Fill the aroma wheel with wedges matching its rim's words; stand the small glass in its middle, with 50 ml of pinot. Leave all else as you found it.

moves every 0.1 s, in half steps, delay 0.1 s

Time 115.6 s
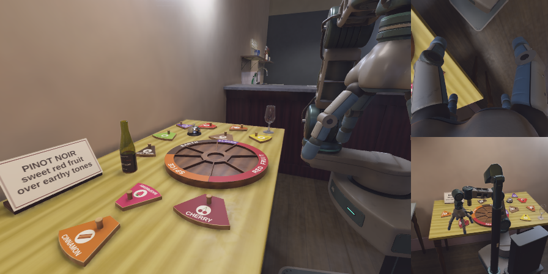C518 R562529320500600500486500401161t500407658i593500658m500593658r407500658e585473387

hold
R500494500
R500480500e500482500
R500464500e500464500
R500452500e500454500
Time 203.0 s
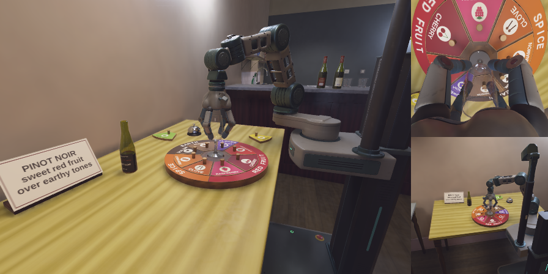C518 R507554431500600501416500555052t500465657i536500657m500536657r465500658e565468468

R500508500
R500510500
R502512500
R502510502
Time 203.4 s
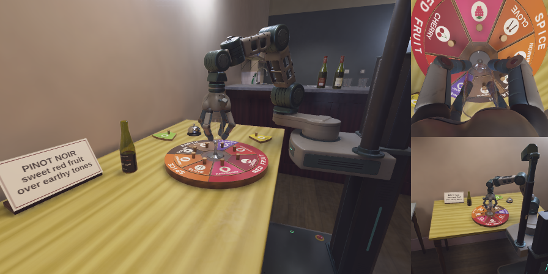C518 R507556431500600501416500555052t500465657i536500657m500536657r465500658e565468468

R500510502
R500510500
R500510500
R500500500
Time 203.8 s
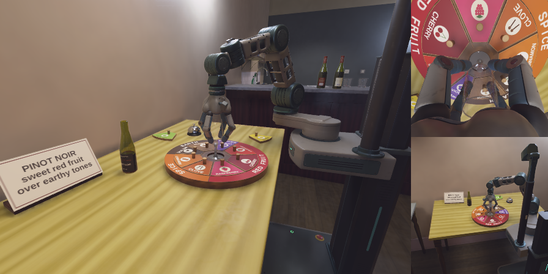C518 R507558431500600501416500555052t500466657i536500657m500536657r465500658e564469468

R500498500
hold
hold
hold
hold
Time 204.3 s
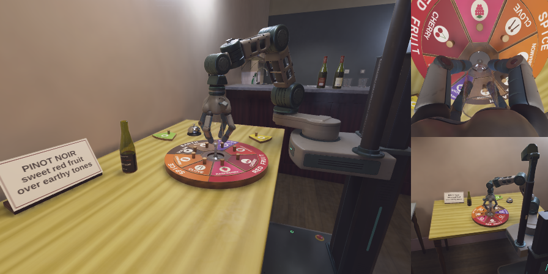C518 R507558431500600501416500555052t500465657i536500657m500536657r465500657e564469468

Rt500508498i488500496m500487496r513500495
R500498500t500503499i494500498m500494498r506500498
R500496500t500499500i501500500m500501500r499500500
R500494500t500497500i503500500m500503500r497500500
R500488500t500496500i504500500m500504500r496500500
R500474500t500487500i513500500m500513500r486500500
R500442500498500502500t500476500i523500500m500523500r476500500
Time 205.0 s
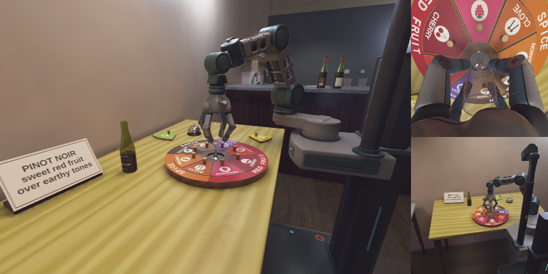C518 R507556431500600501416500555059t500462657i540500657m500540657r462500658e565468468

R500410502494500508500t500474500i525500500m500525500r474500500
R494388502485498521500
R482384505476496535500
R448410507470488546500
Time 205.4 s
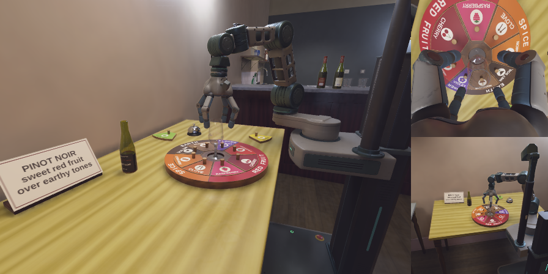C518 R506536431489599493416494554111t500435658i564500658m500564658r436500658e576462476

R412442507471480550500
R386470506473478552500
R378486506473476554500
R378492508473476554500
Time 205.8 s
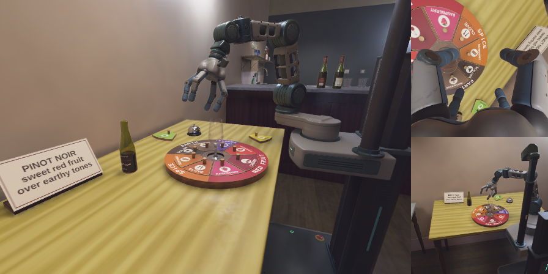C518 R489525432461588472415477547114t500434657i566500657m500566658r434500658e579462482

R376496509471478556500
R376512505471480556500e433548524
R384534498471480558500
R405570489473482558500
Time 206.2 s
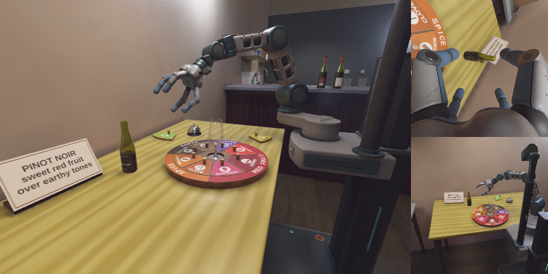C518 R459524432436556447423450540114t500434657i566500657m500566658r434500658e564471487

R429602480473484556500
R453618474478490543500
R467614480485496529500
R479588479493498514500
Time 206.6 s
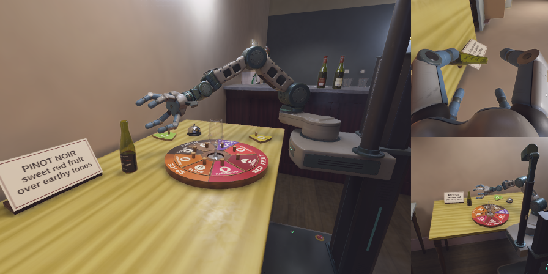C518 R446540428429525434438433542114t500434657i566500657m500566658r434500658e549488488

R487560485
R496528494
R500510500500500500500
R500502500
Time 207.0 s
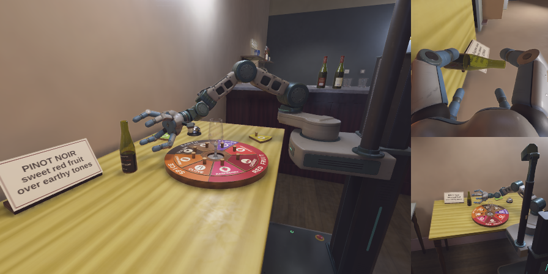C518 R443553424428518433442431543114t500434657i566500657m500566658r434500658e541499486

hold
hold
hold
R496504496t500505500i495500500m500495500r504500500
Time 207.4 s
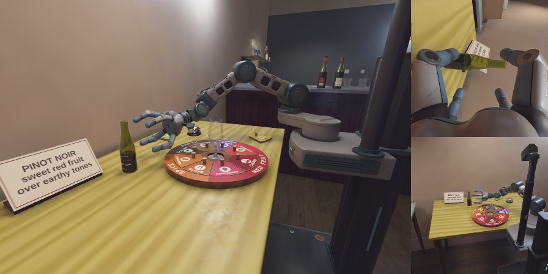C518 R443554424428518433442431543114t500434657i566500657m500566658r434500658e540499486

R489508489
R479514479t500505500i495500500m500495500r504500500
R470520472t500505500i495500500m500495500r504500500
R466524468t500505500i495500500m500495500r505500500
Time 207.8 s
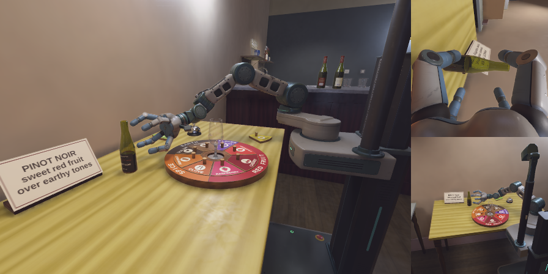C518 R439556421428518433442431543104t500439657i562500657m500562658r437500658e538501484

R466526466t500505500i495500500m500495500
R466524466t500505500i495500500m500495500r505500500
R468522470t500505500i495500500m500495500r505500500
R477518477t500505500i495500500m500495500r505500500
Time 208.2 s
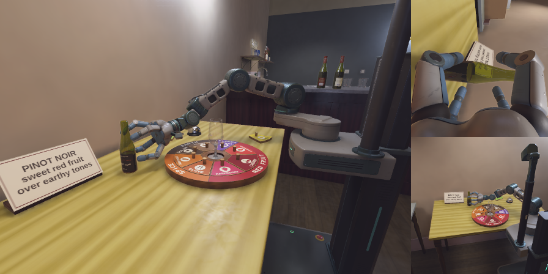C518 R432561414428518432442431543093t500445657i556500657m500556658r442500658e532508479

R485510487t500505500i495500500m500495500r505500500
R494504494t500505500i495500500m500495500r505500500
Rt500505500i495500500m500495500r505500500
Rt500505500i495500500m500495500r505500500
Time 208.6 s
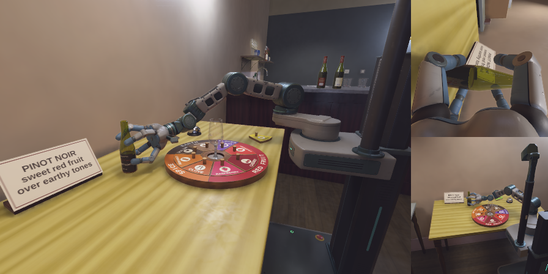C518 R429563411428518433442431543081t500451658i551500658m500551658r448500658e529511476

Rt500505500i495500500m500495500r505500500
Rt500505500i495500500m500495500r500500499
Rt500499500i495500500m500495500
Rt500499500i495500500m500495500
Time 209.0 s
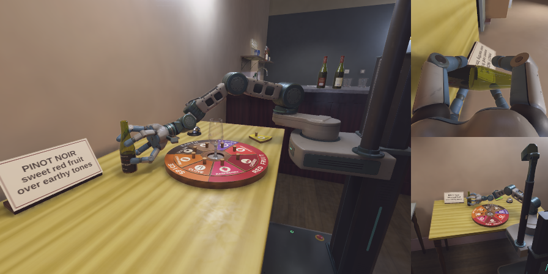C518 R429563411428518433442431543072t500455658i545500658m500546658r449500658e529511476

R500498500i495500500m500494500
Ri495500500m500494500
Ri495500500m500495500
Ri495500500m500499500
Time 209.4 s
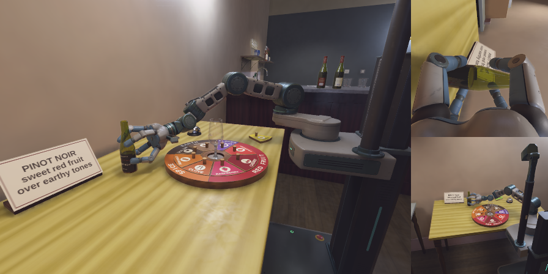C518 R429563411428518433442431543068t500453658i540500658m500540658r449500657e529511476

Ri495500500
Ri495500500
R500500500t500504499i496500499m500494499r504500500
Rt500512497i484500494m500482494r517500497
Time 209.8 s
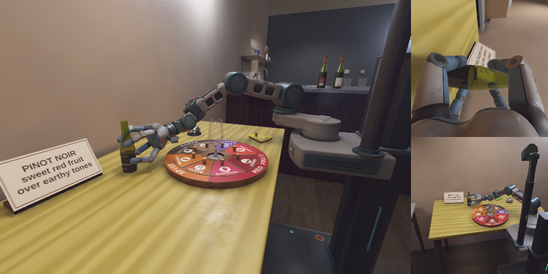C518 R429563411428518433442431543067t500454658i536500658m500540658r449500657e529511476

Rt500519494i474500488m500471489r528500493
Rt500521494i470500486m500468486r532500491
R500496500r530500491
R500488500
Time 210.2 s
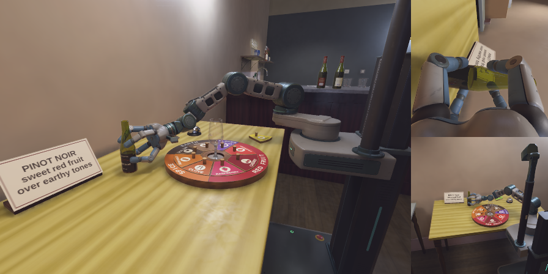C518 R429563411428518433442431543061t500457657i533500657m500537657r452500657e529511476

R502470500t500519494
R506442502e520470507
R522420503e537446510
R550408507500504502500
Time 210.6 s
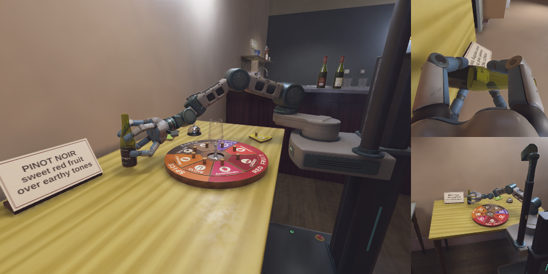C518 R430555411428518433442431543061t500457657i533500657m500537657r452500657e531507476

R579416508502510498500
R605440509509520487500
R616462506517528477500
R616478502522530467500
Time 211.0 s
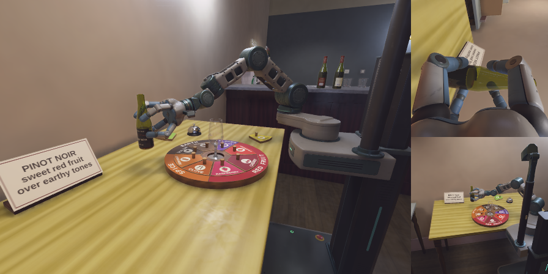C518 R448540414423525441443432546061t500457657i533500657m500537657r452500657e548486477

R606484504526530461500
R594484505526530455500
R588476497524530453500
R581464478522532453500
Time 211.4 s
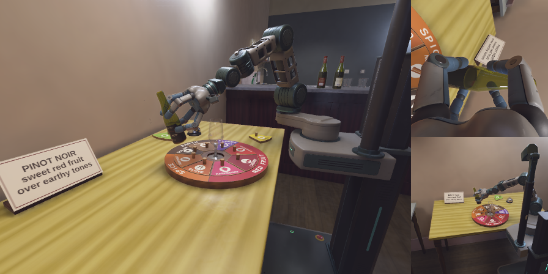C518 R473537415427560468433444549061t500457657i533500657m500537657r452500657e574466472

R586458463518532453500
R602460461514528453500
R617466476510526457500
R624476499508524460500
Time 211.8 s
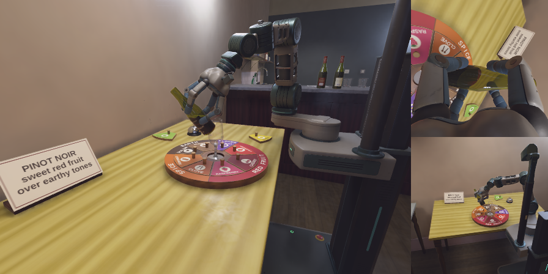C518 R491530409443581486428459557061t500457657i533500657m500537657r452500657e576463467

R621492522508524460500
R612510542506524458500
R599520553504524456500
R581526562502524458500
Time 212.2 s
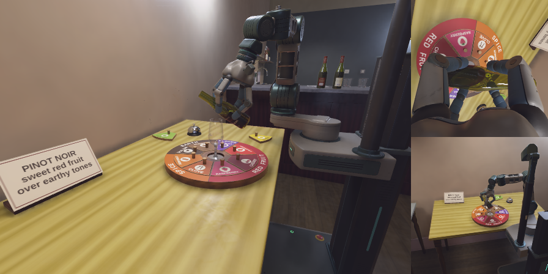C518 R519530417471596498431480569061t500457657i533500657m500537657r452500657e582460471

R567530557502520464500
R555534547501514472500
R542532536499508482500
R527520523
